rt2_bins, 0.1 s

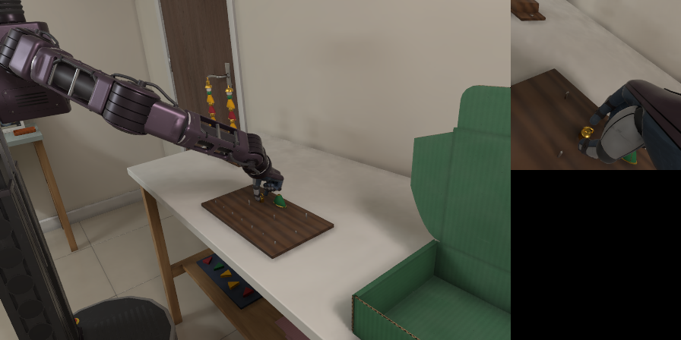R 515 -343 32, -9 24 -97, 94 35 0, 12, tips 13 22 104, 13 56 105, 5 37 63, -8 34 56, -18 33 50. Base. Camera 110 -1112 458, 42 83 -38, 87 -48 -9

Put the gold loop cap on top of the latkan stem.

0 128 128 128 128 128 128 219 128 128 128 128 128 128 128 128 128 128 128 128 128 128 128 128 128 128
